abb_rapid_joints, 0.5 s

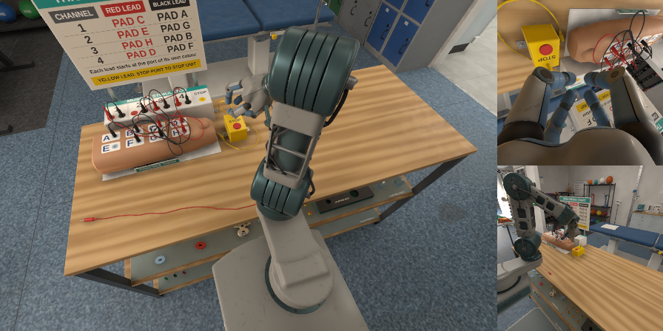R joints 3 41 -3 134 -56 31 -55, 572 4 1016, 50 50 -71, 44 56 71, 25, tips 0 -22 158, 22 0 157, 0 22 157, -22 0 157. Torso joints 566. Base. Head -18 56. Camera 7 141 1526, 53 -17 -83, -31 -95 0
MoveAbsJ [2.8,40.7,-2.7,134.0,-55.8,31.0,-55.4], vmax, fine, tool0;
g_MoveTo 25.3;
Set_thumb [0.0,-21.9,157.8];
Set_index [22.1,0.0,157.3];
Set_middle [0.0,22.3,157.1];
Set_ring [-21.8,0.0,157.3];
Set_torso [566.1];
Set_base [0.0,0.0,0.0];
Set_head [-18.1,55.8];

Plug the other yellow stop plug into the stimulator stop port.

MoveAbsJ [9.8,44.4,4.3,137.6,-59.7,31.6,-48.1], vmax, fine, tool0;
g_MoveTo 25.1;
Set_index [21.9,0.0,157.4];
Set_middle [0.0,22.5,157.1];
Set_ring [-21.2,0.0,157.2];
Set_head [-18.0,55.8];
